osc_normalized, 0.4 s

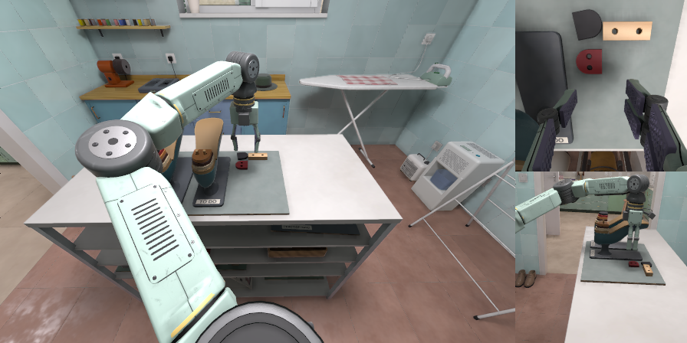R 787 56 985, 0 0 -100, 3 -100 0, 59. Camera 240 2 1342, 75 2 -66, 2 -100 0

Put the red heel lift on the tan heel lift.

[0.118, 0.124, -0.346, 0.008, 0.009, 0.014, 0.01]
